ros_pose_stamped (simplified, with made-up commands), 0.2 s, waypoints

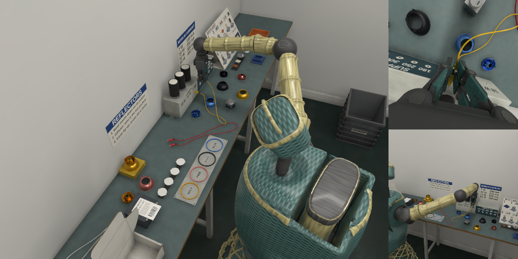R 803 -541 164, -5 1 -100, -26 97 2, 11. Base. Camera -127 686 1322, 44 -53 -72, -79 -61 -5
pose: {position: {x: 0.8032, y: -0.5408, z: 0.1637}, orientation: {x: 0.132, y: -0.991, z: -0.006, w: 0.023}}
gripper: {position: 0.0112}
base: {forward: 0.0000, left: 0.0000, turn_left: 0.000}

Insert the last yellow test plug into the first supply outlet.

pose: {position: {x: 0.7966, y: -0.5840, z: 0.1209}, orientation: {x: 0.119, y: -0.993, z: 0.000, w: 0.011}}
gripper: {position: 0.0000}
base: {forward: 0.0000, left: 0.0000, turn_left: -0.001}
